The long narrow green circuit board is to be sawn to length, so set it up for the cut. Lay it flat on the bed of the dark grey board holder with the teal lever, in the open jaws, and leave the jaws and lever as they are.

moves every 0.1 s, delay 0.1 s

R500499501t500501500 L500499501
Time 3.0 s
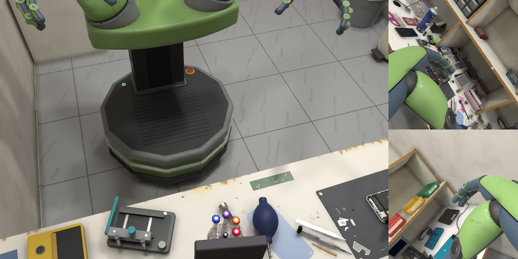C551 R447598401553538424421490440118t515472641i523610644m506610644e382546526 L564619425473529408404486524118t515527641i523390644m506390644e563546558

R506504499500498502500t500506502i500494500m500494500
R517511497501495506500t500511502i500488500m500488500
R530521493502492511500t500511504i500488500m500488500
R542529490503489515500t500512501i500488500m500488500
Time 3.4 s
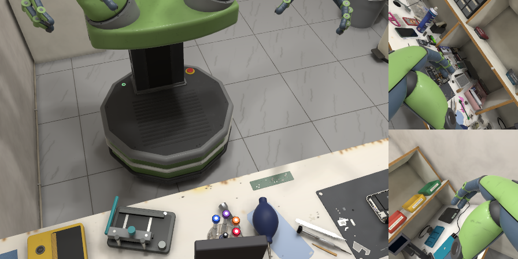C551 R452602400554541427424486436102t515482644i523599644m506600644e383546522 L564619425473529408404486524118t515527641i523390644m506390644e563546558

R549534488503487517500t500508502i500501500m500501500
R552537487503486518500t500508501i500495500m500499500
R553538487502485518500t500494498i500497500m500497500
R553540487501485518500t500495500
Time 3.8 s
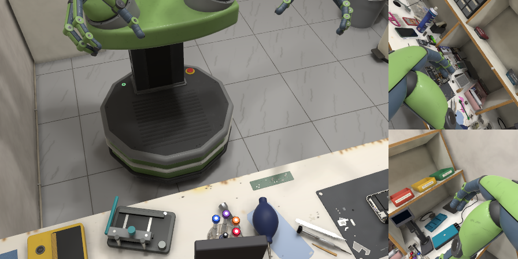C551 R469615396555555437439474425090t515489646i523593644m506595644e390545503 L564619425473529408404486524118t515527641i523390644m506390644e563546558

R553541486500485517500t500501498i500497500m500495500
R552542486500485516500t500507498m500496500
R551542486499486516500
R550543486499486516500t500503501i500497500
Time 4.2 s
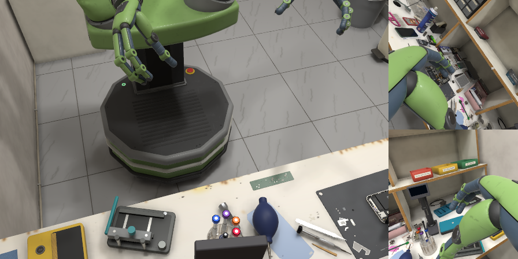C551 R487630391552566446460464416084t515490643i523590644m506590644e401549483 L564619425473529408404486524118t515527641i523390644m506390644e563546558

R550544486498486515500t500516504i499488499m500494499
R548546485497486515500t500501500i500501500m500500499
R547547485496487514500i500504500m500502500
R546548486495487514500
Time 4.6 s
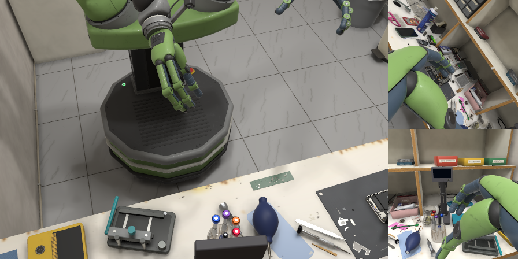C551 R504646386547574453481456412078t515495644i523588644m506589643e414558465 L564619425473529408404486524118t515527641i523390644m506390644e563546558

R545549486494488514500t500497499
R543551486493488514500
R541553486492489514500
R538555486491489514500
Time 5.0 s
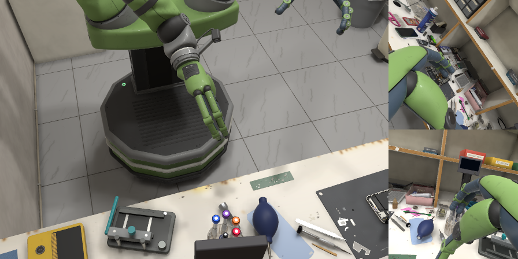C551 R517662382542578453499449414082t515492644i523589644m506590643e425566455 L564619425473529408404486524118t515527641i523390644m506390644e563546559

R536556487490490514500e543546469
R532558487489490514500
R528556489489491514500
R522552490489493513500
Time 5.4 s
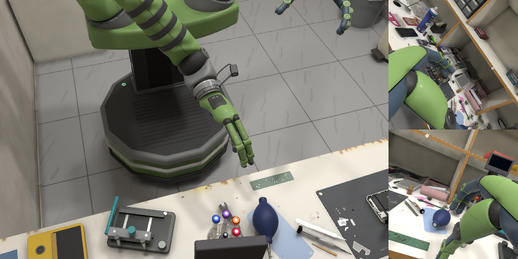C551 R530684377533579448521440423082t515492644i523589644m506590643e444585443 L564619425473529408404486524118t515527641i523390644m506390644e563546559

R516542493491495510500
R511533495493496508500
R506521497495498505500
hold
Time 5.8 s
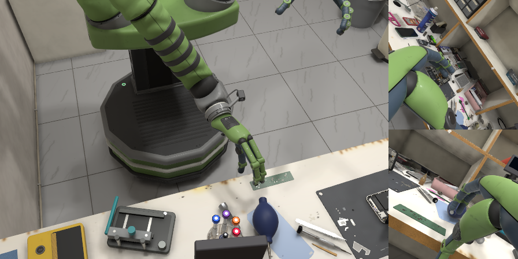C551 R535697374527577442532436430082t515492644i523589644m506590643e453596440 L564619425473529408404486524118t515527641i523390644m506390644e563546559

hold
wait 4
R499498501
hold
hold
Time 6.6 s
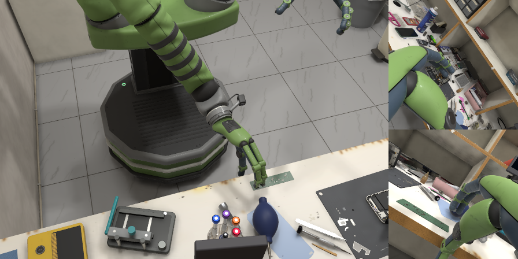C551 R535697374527577442532436431082t515492644i523589644m506590643e454597440 L564619425473529408404486524118t515527641i523390644m506390644e563546559

hold
R499504500
R499510499
R500516498
R500518498
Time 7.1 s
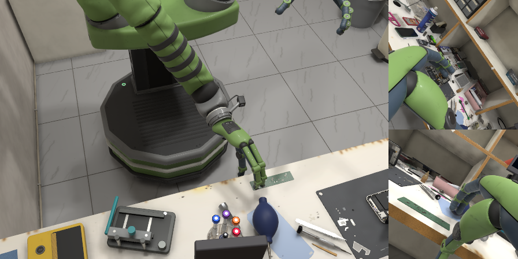C551 R535700373527577442532436431082t515492644i523589644m506590643e455599439 L564619425473529408404486524118t515527641i523390644m506390644e563546559

R500516499
R499512499500499499500
R499508500
R499505500
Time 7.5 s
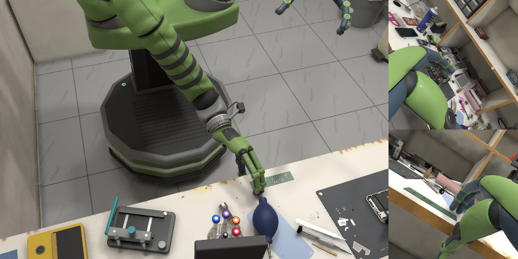C551 R535705373528577442533436431082t515492644i523589644m506590643e456603438 L564619425473529408404486524118t515527641i523390644m506390644e563546559

R499502500500500500500
hold
Rm500499500
hold
Rm500498501
R499501501
R498500504
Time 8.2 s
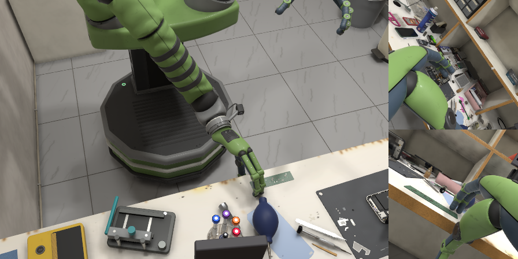C551 R535706373528576441532435431083t515492644i523590644m506591644e456603438 L564619425473529408404486524118t515527641i523390644m506390644e563546558

R497500507i501500500
R496500511m500497500
R495500513
R495500514
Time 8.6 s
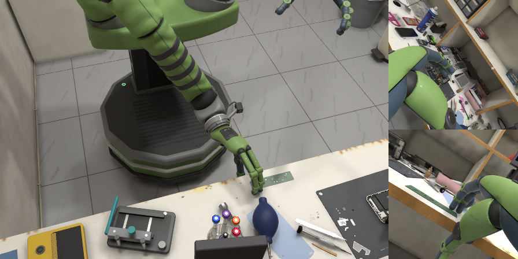C551 R534706375528576442532435431083t515492644i524590644m506591644e456603438 L564619425473529408404486524118t515527641i523390644m506390644e563546558

R494500514m500496499
R495500514
R496500514m500496499
R497500513i499499500
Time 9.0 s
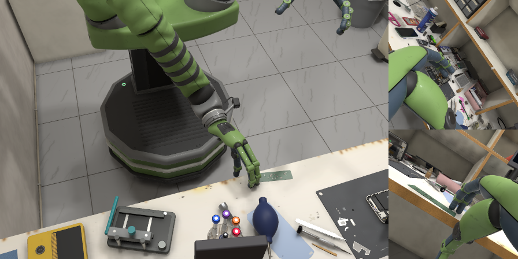C551 R533706380528576442532435431083t515492644i524590644m506590644e456601439 L564619425473529408404486524118t515527641i523390644m506390644e563546559

R498500511m500496500
R498500507
hold
hold
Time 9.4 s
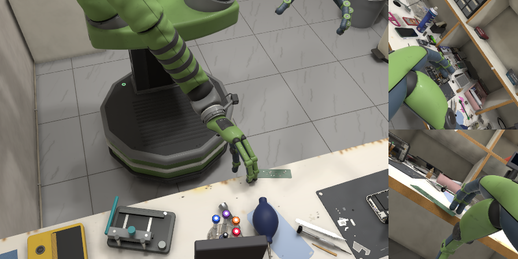C551 R532705382528576442532435431082t515492644i523589644m506590644e456600439 L564619425473529408404486524118t515527641i523390644m506390644e563546559

hold
R499500504m500497500
R499500506
R499500507
R499500506
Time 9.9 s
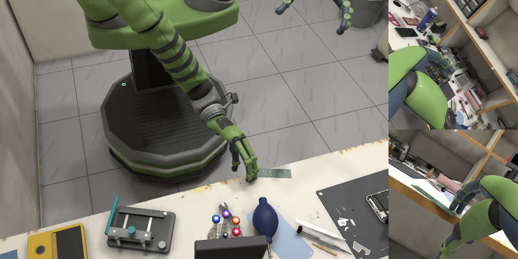C551 R532705383528576442532435431082t515492644i523589644m506590644e456600439 L564619425473529408404486524118t515527641i523390644m506390644e563546558

R499499504
R499497502
R499493501
R499489500
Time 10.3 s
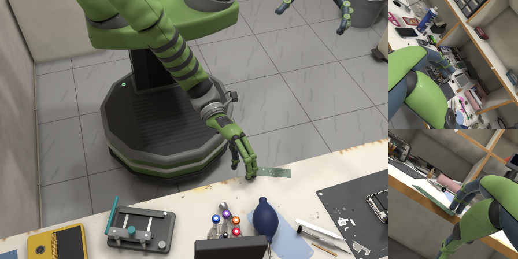C551 R532705384528577442533436431081t515492644i523589644m506588644e456599439 L564619425473529408404486524118t515527641i523390644m506390644e563546559

R500490500m500500499
R500493500m500502500
Rm500503500
hold
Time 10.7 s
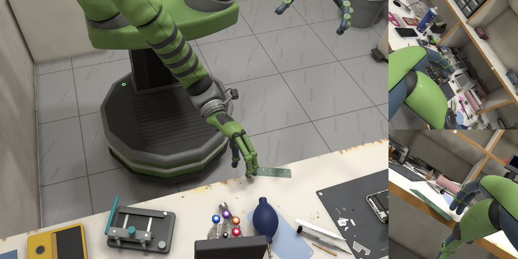C551 R532703384528577442533436431081t515492644i523589644m506588643e455597440 L564619425473529408404486524118t515527641i523390644m506390644e563546559

R499499501
Rt500501500i500497500m500497500
R502499502497503499500t500503500i500495500m500495500
R505498503493506499500i500495500m500495500
R508498505490509498500t500505501i500495500m500495500e523518503
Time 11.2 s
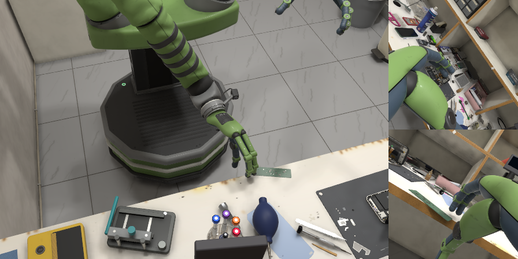C551 R532702384527576440531435431076t515494644i523586644m506586643e455597440 L564619425473529408404486524118t515527641i523390644m506390644e563546559

R508498504488511498500t500505501i500495500m500495500e527522504
R508499504487512498500t500505501i500495500m500495500e529525505
R508499504487512498500t500505501i500495500m500495500e530526506
R507499503487512498500t500505501i500495500m500495500
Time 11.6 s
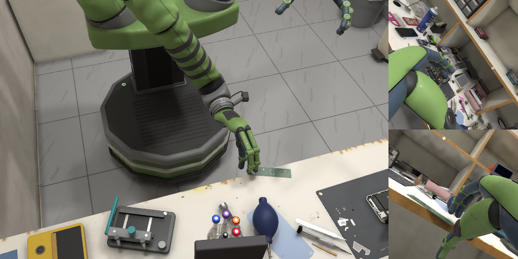C551 R535702385519565426520424438062t515501645i523579644m506579644e466606442 L564619425473529408404486524118t515527641i523390644m506390644e563546559

R507499503487512498500t500505500i500495500m500495500
R506500502486512498500t500504500i500495500m500495500
R506500502486511498500t500505500i500495500m500495500
R505500501486511498500t499505500i500495500m500495500
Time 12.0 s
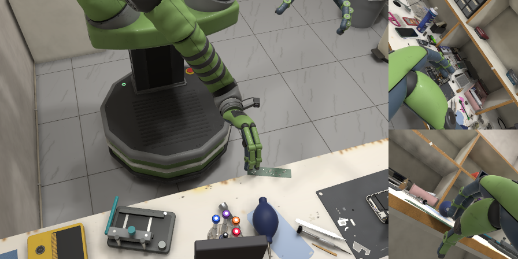C551 R537701385510552415510415449049t515508646i523572644m506572643e476615445 L564619425473529408404486524118t515527641i523390644m506390644e563546558

R505500500487511498500t499505500i500495500m500495500
R504500499487512498500t500505500i500495500m500495500
R503500499487512498500t500505500i500495500m500495500
R502500499489510498500t500505500i500495500m500495500
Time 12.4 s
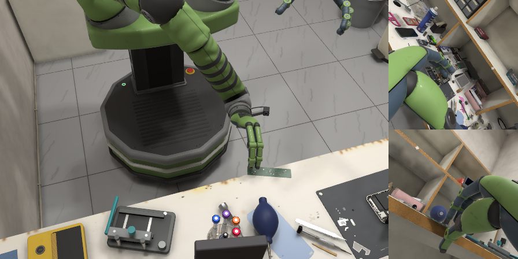C551 R538701384499538408502408462034t515516646i523566644m506566643e483626449 L564619425473529408404486524118t515527641i523390644m506390644e563546558

R501501499491508499500t500505500i500495500m500495500e517523512
R500500498494505499500t500505500i500495500m500495500
R501500498496503500500t500505500i500495500m500495500e511508510
Rt500505500i500495500m500495500
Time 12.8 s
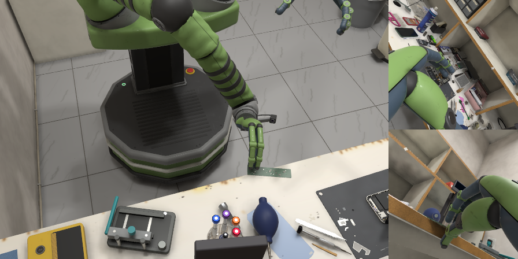C551 R538700383492530405498405470022t515522647i523559644m506559644e487632452 L564619425473529408404486524118t515527641i523390644m506390644e563546559

Rt500505500i500495500m500495500
Rt500505500i500495500m500495500
Rt500505500i500495500m500495500
Rt500504499i500495500m500495500
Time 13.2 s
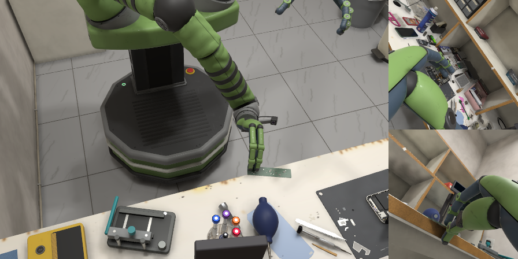C551 R539701383492530405498405470009t515528647i523553644m506553644e488632453 L564619425473529408404486524118t515527641i523390644m506390644e563546559

Rt500504499i500495500m500495500
Rt500504499i500495500m500495500
Rt500501500i500498499m500499499
Rt500505500i499496497m500499498
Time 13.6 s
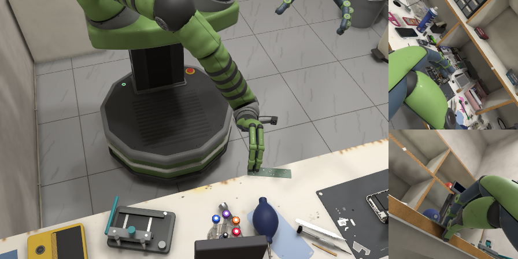C551 R539700383492530405498404470003t515531646i523550645m506550644e488632453 L564619425473529408404486524118t515527641i523390644m506390644e563546559

Rt500509500i498494497m500498498
hold
Rt500509499m500496498
Ri499493497
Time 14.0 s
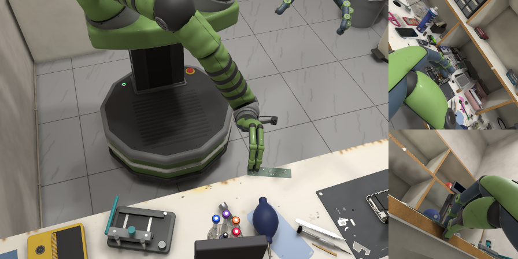C551 R539700383492530405498404471001t515534646i523550644m506550644e488632453 L564619425473529408404486524118t515527641i523390644m506390644e563546559

hold
Rt501507500
R499499500
R499496500e503497503
R499493500e505494505
R499489500e507489508
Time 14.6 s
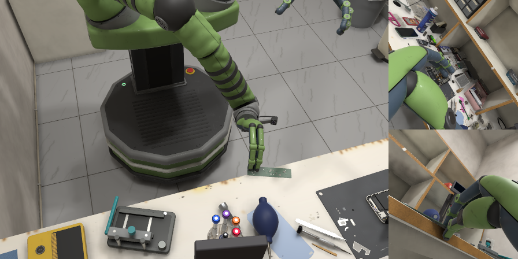C551 R539699383492529405498404471000t515534646i523549644m506550643e489631454 L564619425473529408404486524118t515527641i523390644m506390644e563546559

R499486500500500499500e505485508
R498481497e505481509
R497476494e504478509
R495475489t501507499i499494498m500496499e502478507
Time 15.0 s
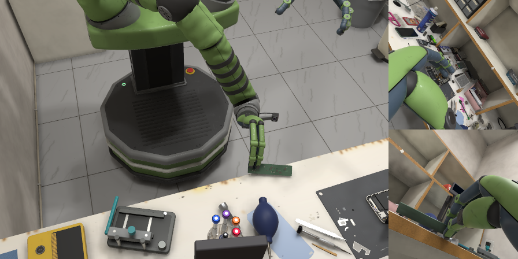C551 R538695382492529405497404471000t515535646i523548643m506549643e490627456 L564619425473529408404486524118t515527641i523390644m506390644e563546559

R495478488e497481502
R496485491
hold
hold
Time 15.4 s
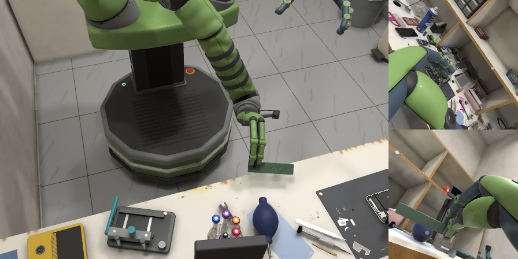C551 R537689378492530405497404471000t515534646i523547644m507549644e490620457 L564619425473529408404486524118t515527641i523390644m506390644e563546559

hold
R488492496503501500500
R475485492506501499500
R458478485510502499500
R448477481512502498500
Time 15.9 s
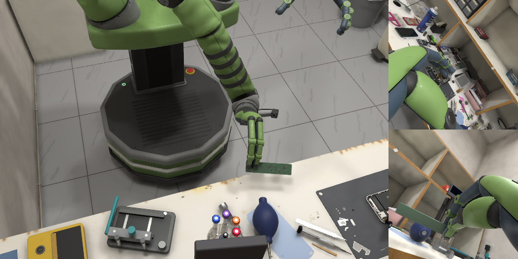C551 R533686377491533406497406467000t515534646i523547644m507549644e485612454 L564619425473529408404486524118t515527641i523390644m506390644e563546559

R442478477512502498500
R439481476512502498500
R439485475511502498500
R438487474511502498500
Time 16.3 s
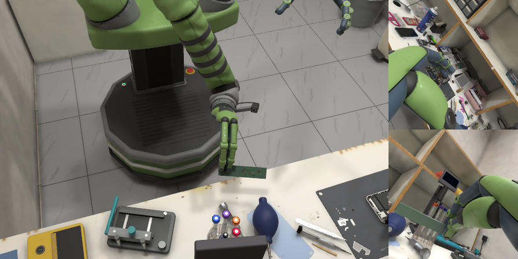C551 R514680369490546412494411454000t515534646i523547644m507549644e469596449 L564619425473529408404486524118t515527641i523390644m506390644e563546559

R438489474511502498500
R438491473511502499500
R438494473511501499500
R438497472511501499500
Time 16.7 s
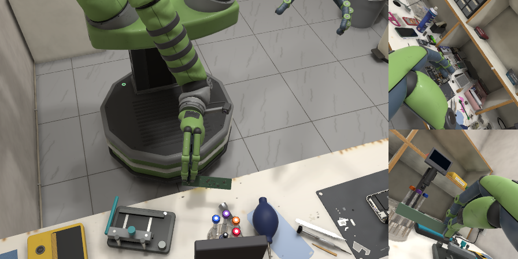C551 R493677360489558419492418443000t515534646i523547644m507549644e453586446 L564619425473529408404486524118t515527641i523390644m506390644e563546559

R438500472511502498500
R441503472511502498500
R447508474510502498500
R455511478507501499500
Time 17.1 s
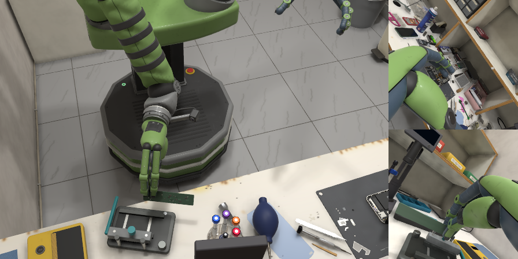C551 R472679350489568427489426433000t515534646i523547644m507549644e439581444 L564619425473529408404486524118t515527641i523390644m506390644e563546559

R467514483504500499500
R477513488
R487509493
hold
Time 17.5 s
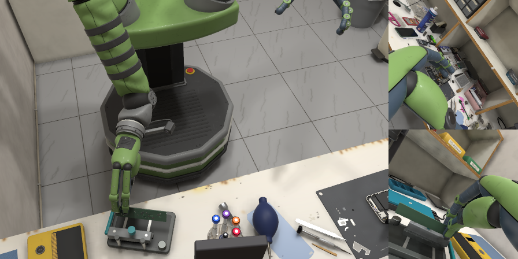C551 R461684344489572431489430429000t515534646i523547644m507549644e434583441 L564619425473529408404486524118t515527641i523390644m506390644e563546559

hold
hold
R500504502499500500500e499506496
R500509503498501500500
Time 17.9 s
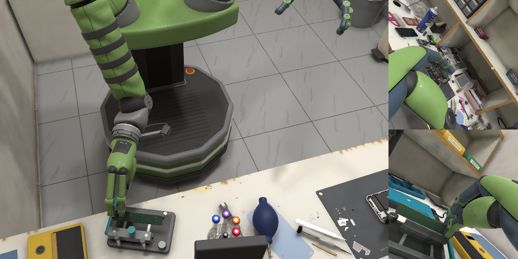C551 R461684344489571431488430430000t515534646i523547644m507549644e434584441 L564619425473529408404486524118t515527641i523390644m506390644e563546559

R500514504
R500516503498500500500
R500514502
R499512501499500500500
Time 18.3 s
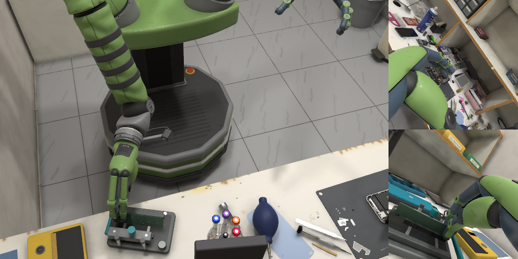C551 R461690345489570429488429431000t515534646i523547644m507549644e435588438 L564619425473529408404486524118t515527641i523390644m506390644e563546559

R500507501
R500505501
Rt502508500
hold
